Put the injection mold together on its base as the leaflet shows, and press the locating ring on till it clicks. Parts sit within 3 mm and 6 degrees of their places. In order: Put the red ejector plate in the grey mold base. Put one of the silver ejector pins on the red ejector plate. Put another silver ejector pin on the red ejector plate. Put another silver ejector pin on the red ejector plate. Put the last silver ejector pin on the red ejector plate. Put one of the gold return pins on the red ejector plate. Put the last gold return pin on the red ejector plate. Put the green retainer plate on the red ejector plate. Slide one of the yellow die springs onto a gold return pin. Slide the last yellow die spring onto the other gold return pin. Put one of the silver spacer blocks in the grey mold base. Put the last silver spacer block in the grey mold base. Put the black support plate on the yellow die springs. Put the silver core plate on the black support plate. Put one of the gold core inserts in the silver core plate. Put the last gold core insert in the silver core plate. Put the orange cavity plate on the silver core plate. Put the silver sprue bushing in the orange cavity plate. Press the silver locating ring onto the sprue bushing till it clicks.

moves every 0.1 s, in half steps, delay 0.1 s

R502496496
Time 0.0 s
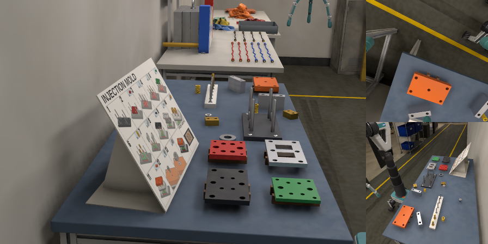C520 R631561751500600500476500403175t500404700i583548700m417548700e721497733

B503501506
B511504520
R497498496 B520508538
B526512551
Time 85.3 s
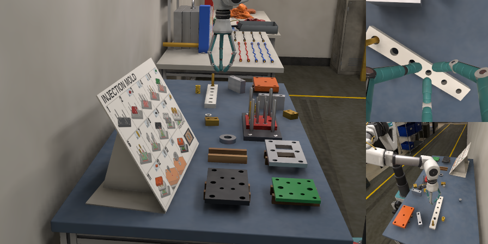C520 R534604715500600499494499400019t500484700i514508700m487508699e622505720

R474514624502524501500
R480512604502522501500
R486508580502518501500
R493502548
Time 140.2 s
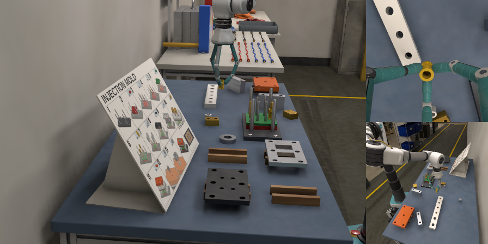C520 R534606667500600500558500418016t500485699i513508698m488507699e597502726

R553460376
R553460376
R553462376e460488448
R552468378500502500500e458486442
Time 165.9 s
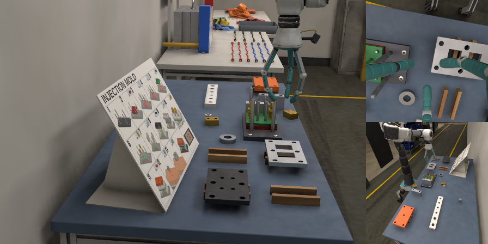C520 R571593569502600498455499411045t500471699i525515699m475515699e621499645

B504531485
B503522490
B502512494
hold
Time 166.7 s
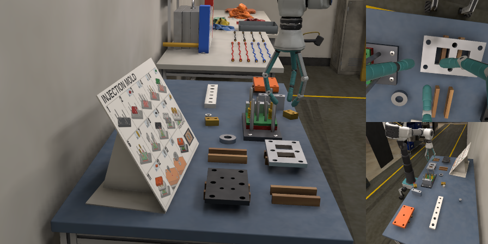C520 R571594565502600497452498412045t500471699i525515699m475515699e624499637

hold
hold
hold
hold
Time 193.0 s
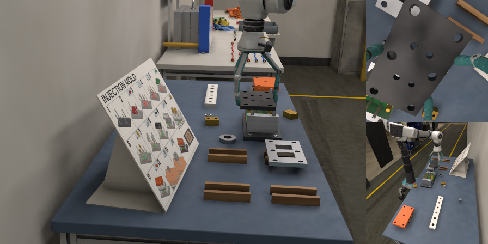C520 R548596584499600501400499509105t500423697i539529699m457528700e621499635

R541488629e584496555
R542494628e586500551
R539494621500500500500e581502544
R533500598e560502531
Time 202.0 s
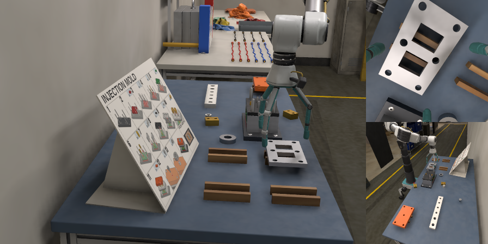C520 R564616548500600501400499509145t500422700i569540700m432539699e607512621

hold
hold
hold
R504510497
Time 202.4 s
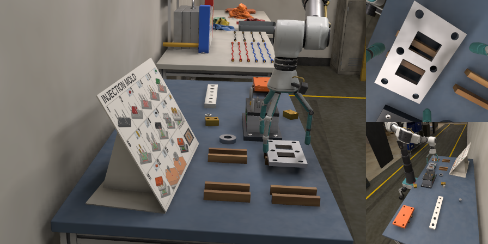C520 R564617547499600501400499508145t500422700i569540700m432539699e607512621

R504522497e498506495
R504530497499502497500
R501532498
R503532499
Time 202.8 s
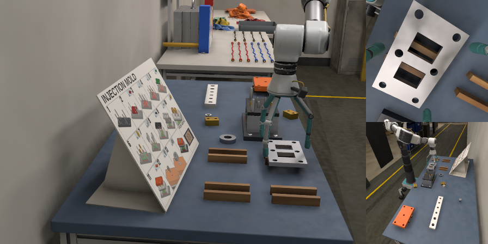C520 R564621547500600500400500509145t500422700i569540700m432539699e606514620

R504528497
hold
R502506496
hold
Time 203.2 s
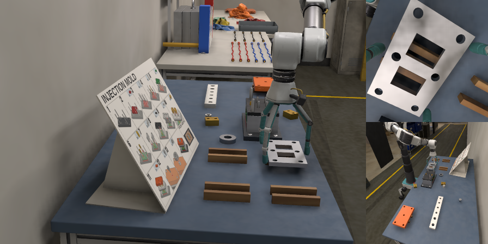C520 R564625547500600500400500509145t500422700i569540700m432539699e606516619

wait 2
Rt500504500i496498500m505497500
hold
Rt500504500i496498500m505497500
Rt500505500i496497500m505497500
Ri496497500m505497500
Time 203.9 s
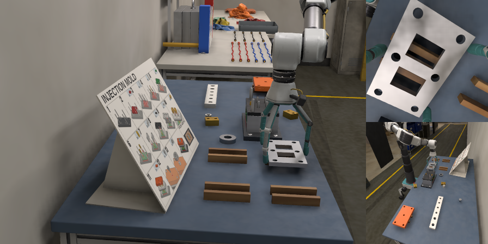C520 R564625547500600500400500509133t500426699i563537699m438537699e606516619

Rt500499500i496497500m505497500
Rt500506501i494496501m507495501
Rt500518501i480488501m520487501
Rt500531500i467480499m533479499
Rt500534499i467477498m533476498
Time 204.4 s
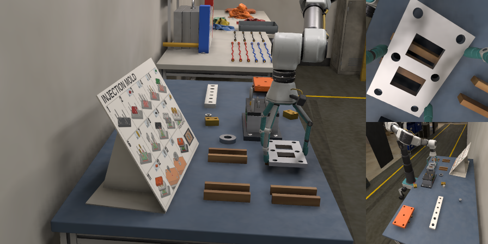C520 R564625547500600500400500509117t500428699i550535700m450535700e606516619

Rt500535499i478476498m523475498
Rt500532500i488475499m514473498
Ri490474498m512472498
Ri490473498m511471498
Ri491473498m510471498
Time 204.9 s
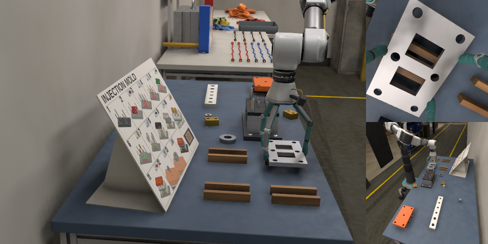C520 R564625547500600500400500509110t500427699i545533700m456533700e607516619

Ri492474499m509472498
Ri494474499m508472498
Ri495474499m507471498
Ri496473499m505471498
R504498500i497473498m504471498
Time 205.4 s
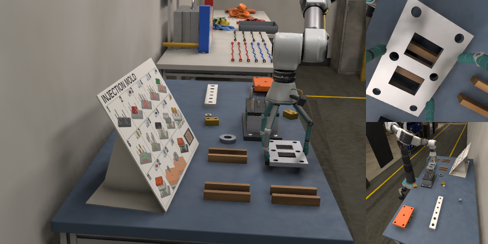C520 R564625547500600500400500509110t500425698i545531701m455531700e607516619

hold
hold
hold
R504482497
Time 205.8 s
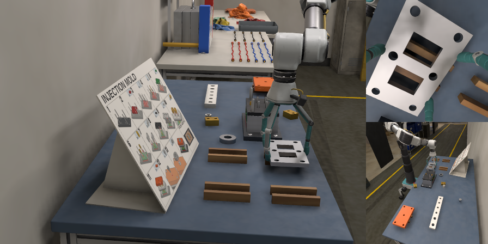C520 R564625547500600500400500509111t500424698i546530701m455530700e607516620

R502464501
R498446512
R496436529t500537501i498475498
R494424555
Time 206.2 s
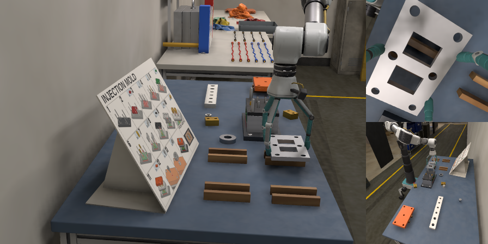C520 R564619549500600500400500509111t500423698i546530701m455530700e608513622

R493414575e546446555
R491408592e556444561
R491410601e565444563
R491418610e567454557
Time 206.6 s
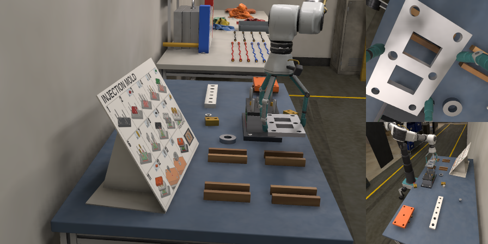C520 R563605564500600500400500509111t500423698i546529701m455530700e617504632

R488428615e569464554
R489444622e571472550
R487458626502500501500e569482545
R487472630e567486541
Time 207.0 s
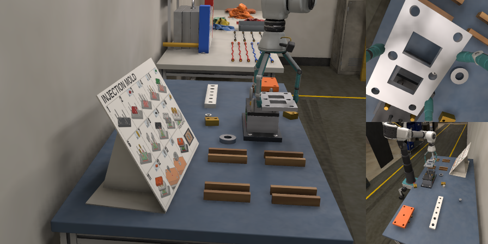C520 R561595584500600500400500509111t500423698i546529701m455530700e629498640

R486482632
R488490629
R487494621
R491504596
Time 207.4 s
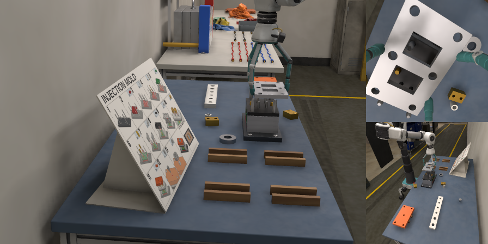C520 R558594607499600500400499509111t500423698i546529701m455530700e639498645

R495512567
R499512533
R500504513
R502498501
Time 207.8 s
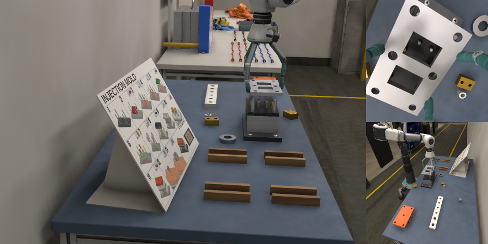C520 R558596616500600500400500509111t500423698i546529701m455530700e641499646

hold
Rt500538501
hold
R502496496
R498500495
R497502496
R496506495
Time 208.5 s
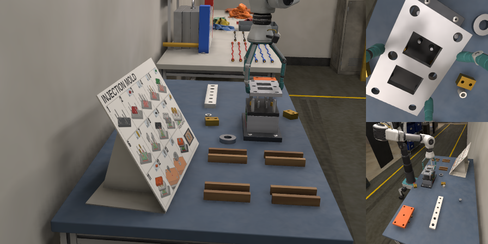C520 R557597616499600500400499509111t500423698i546529701m455530700e641499646

R497506496499500502500
R500508496
R504508497
R504508497
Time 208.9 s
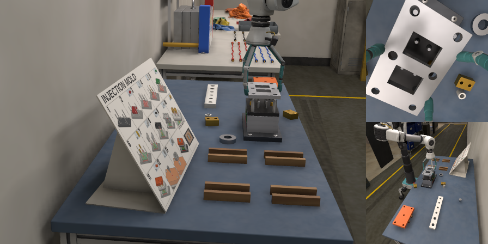C520 R556599615499600500400499509111t500423698i546529701m455530700e641500646

R503508499
R501508498e496498498
R502508496
R502508496
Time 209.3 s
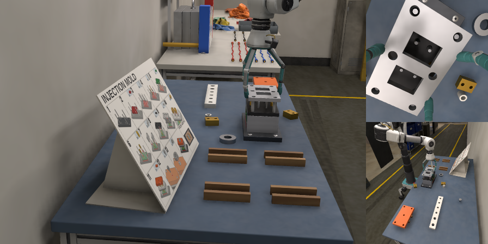C520 R557601616499600500400499509111t500423698i546529701m455530700e640500646

R504508497t500539501m503474497
R504508497
R504508497
R502508496
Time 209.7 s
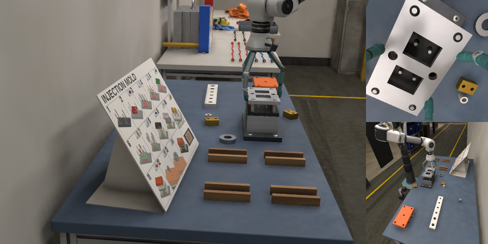C520 R557603615499600500400499509111t500423698i546529701m455530700e640501646

R501508498
R501508498
R503508499
R504508497
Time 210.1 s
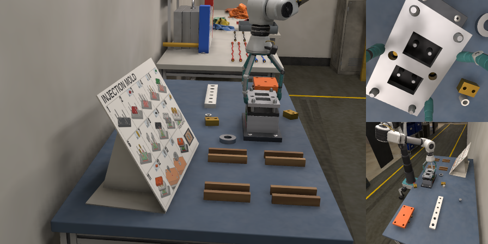C520 R556606615499600500400499509111t500423698i546529701m455530700e639502645

R504508497
R502508496
R502508496
R502508496
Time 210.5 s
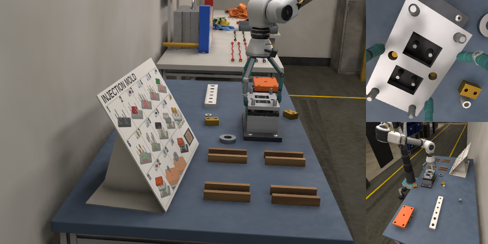C520 R557608615499600500400499509111t500423698i546529701m455530700e639503645

R502506496
hold
hold
hold
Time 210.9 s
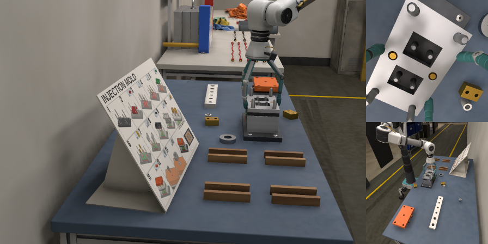C520 R556610615499600500400499509111t500423698i546529701m455530700e638503645

R504498497t500520502i496492500m504492500
Rt500499500i500499500m501500500
Ri501500500m499500500
Rt500498500i502500500m498499500
Rt500499500i503500500m497500500
Rt500498500i504500500m496500500
Rt500494501i514505500m486505500
Rt500492501i524510498m474510499
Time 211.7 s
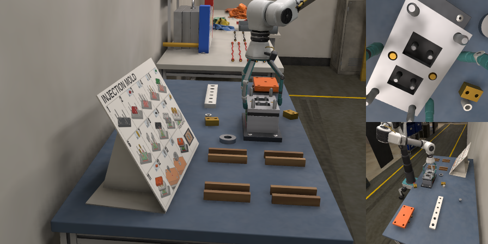C520 R557610615499600500400499509119t500419698i549532701m452532700e638503645

Rt500496501i520508498m479508499
Rt500501501i508503499m491503499
R501490498t500504501m501499500
R501480498t500505500i498499500
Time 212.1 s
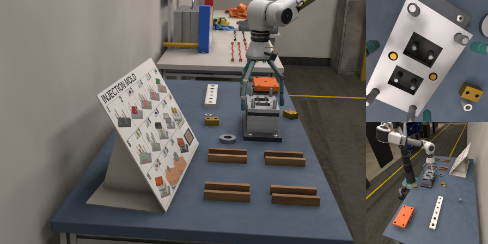C520 R557610615499600500400499509152t500414699i570540699m430540699e638503645

R501472498t500505500
R502468496t500505500i499500500
R502474496
hold
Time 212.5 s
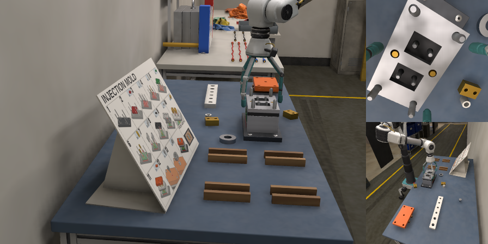C520 R557606615499600500400499509145t500421700i568539699m431540700e639502645

R503492499
hold
hold
hold
R496476498500498500500t500502500i497498500m502499500
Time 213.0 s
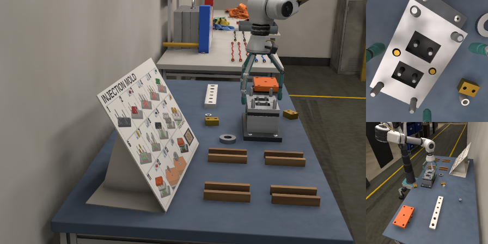C520 R557605615499600500400499509145t500422700i568539699m431540700e639502645

R489458499500494500500t500508500i493496500m507496500
R470454505502482501500t500511500i489494500m510494500e480480492
R452466509502472501500t500511500i489494500m510494500e462484483
R435482512501462498500t500511500i489494500m510494500
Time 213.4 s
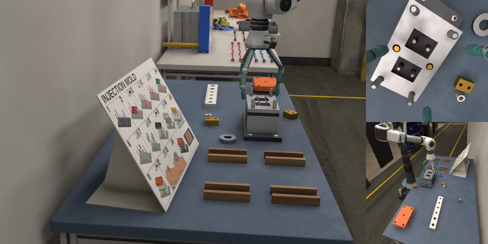C520 R554599616498600500400498503125t500431700i559534699m440535700e637499644

R426494513501458498500t500511500i489494500m510494500
R424508512500456500500t500511500i489494500m510494500
R424520512502456501500t500512500i489494500m510494500
R423538514502456501500t500512500i490494500m510494500
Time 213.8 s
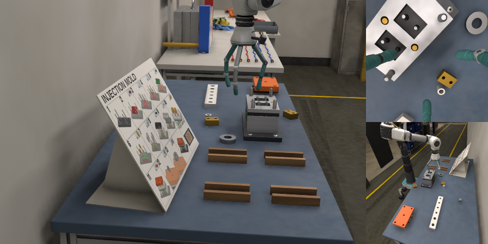C520 R541599619500600500402499479096t500445700i545527699m452528700e626500639

R425554515502456501500t500512500i490494500m510494500
R427574514502458501500t500510500i496497500m510494500
R435584514501462503500t500505500i496497500m504498500
R448578509501470503500t500503500i497498500m504498500e438552437
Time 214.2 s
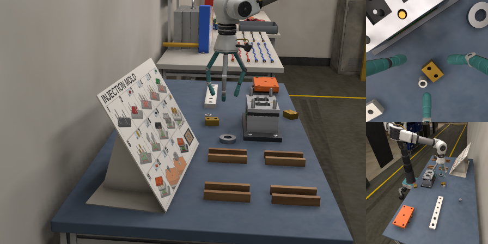C520 R528609622500600500410500456069t500460700i536521699m464520700e614507629

R463564506502478501500t500509498i488493498m510494498
R480536503502486501500t500501500i499499500m502499500
R494518499
R501502498501498503500t500496501i505503501
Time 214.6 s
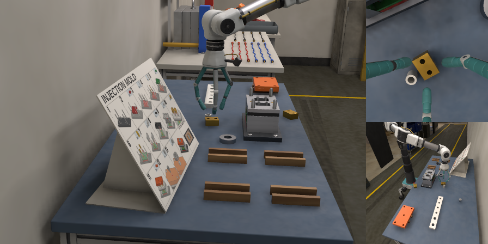C520 R522620623500600500417500444057t500465699i530517699m470517699e608512622

hold
R504496497
hold
hold
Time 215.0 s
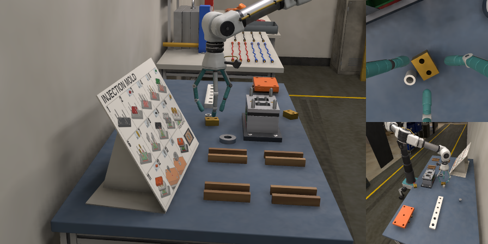C520 R522620624499600500417499444063t500462700i533519699m467519700e609512623

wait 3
R502512496
R503528495
R503540495
R503540495
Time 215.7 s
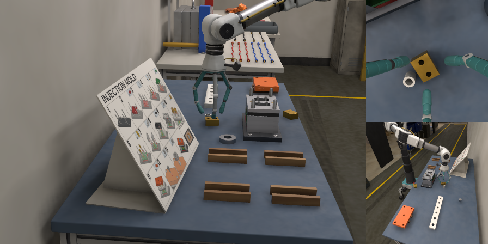C520 R522624623500600500417500444063t500462700i533519699m467519700e608515621

R502526496
hold
R501500498500502500500
hold
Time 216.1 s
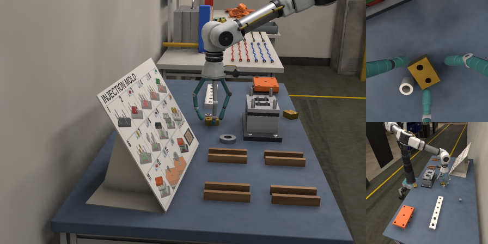C520 R522628623499600500417500444063t500462700i533519699m467519700e607517620

hold
hold
Rt500505500i496498500m504498500
hold
R504496497t500505500i496498500m504498500
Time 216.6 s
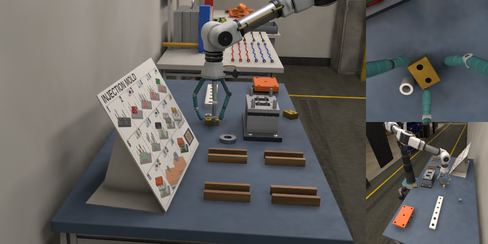C520 R521628623500600500416500445058t500465700i531518699m469518700e607517619

Rt500501500i496498500m504497500
Ri496498500m504497500
Ri496498500m501500500
Ri496497500
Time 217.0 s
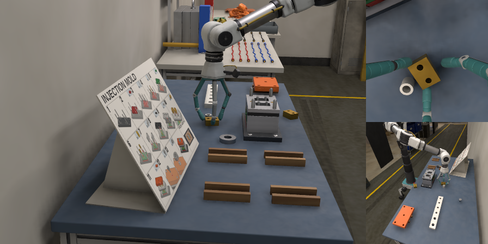C520 R522628623500600500416500445051t500466700i526515699m472516700e607517620

Ri496497500
Ri496498500
Ri496498500
Ri496498500
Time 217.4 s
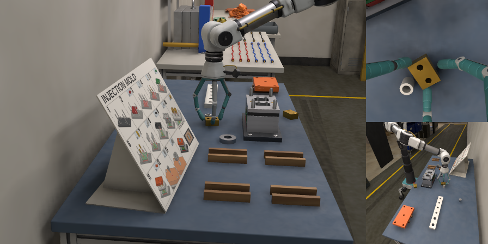C520 R522628623500600500416500445048t500466700i521512699m472517700e607517620

Ri496498500
Ri496498500
Ri496498500
Ri496498500
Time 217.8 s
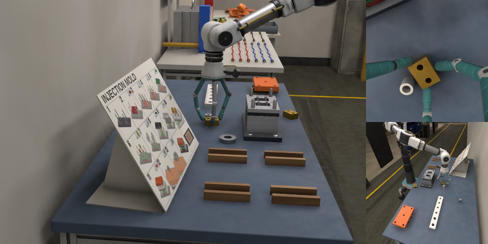C520 R522628623500600500416500445044t500466700i516510699m472517700e607517620

Ri496497500
Rt500504499i497498499m504497499
Rt500510498i491494496m511493497
Rt500515496i485491493m517490495
Rt500515496i484490493m517489495
Rm517489495
Rt500513497
hold
Ri485491494
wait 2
R504478497
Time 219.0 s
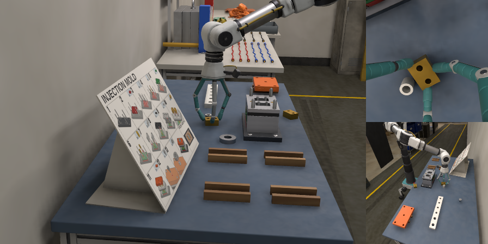C520 R522628623500600500416500445038t500469699i513508699m474516699e607517620

R504458497
R513436497e510466523
R527420496500502500500e529452540
R552414495500504500500m516487495e550446560
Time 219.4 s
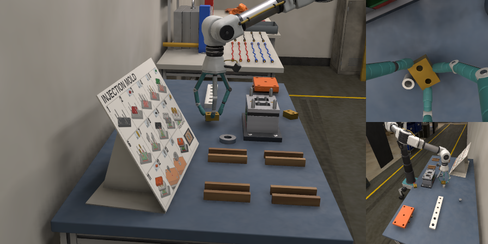C520 R523620623500600500416500445038t500469699i513508699m474516699e610512624

R575412494500508500500e571444572
R591412493500510500500
R598414492500510500500
R600426493501510498500
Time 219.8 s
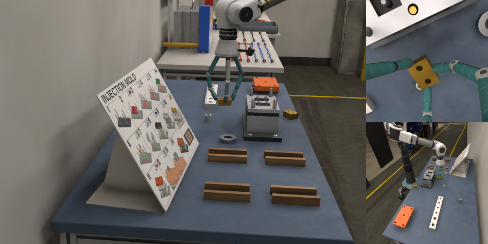C520 R536606622499600500414499449038t500469699i513508699m474516699e623502637

R603440492499510497500
R603458492499510497500
R601470491498510499500
R590484492500510500500
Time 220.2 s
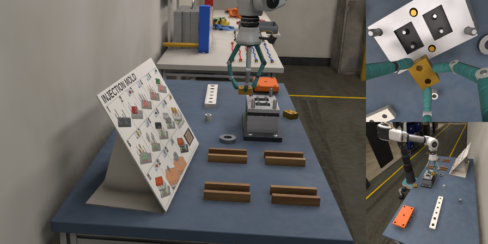C520 R553598621499600500411499455038t500469699i513508699m474516699e639499645

R573492493500508500500
R547498495
hold
hold
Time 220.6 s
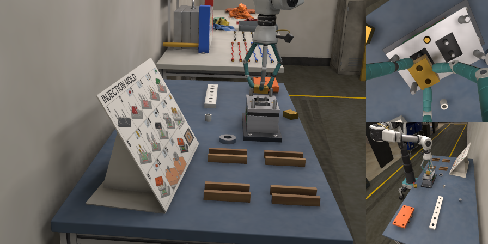C520 R562598620499600500409499458038t500469699i513508699m474516699e647500649

hold
hold
R505496496
R505498494505502503500
R506500492512502506500
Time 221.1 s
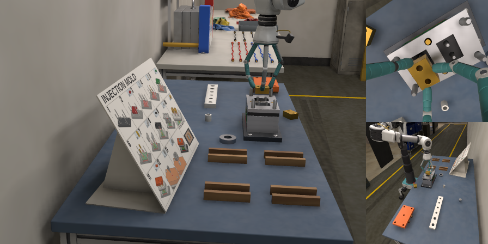C520 R563598620499600500409499458038t500469699i513508699m474516699e647500649

R506504492e504498502
R505504494e500500500
R505506496e502498501
R502506496
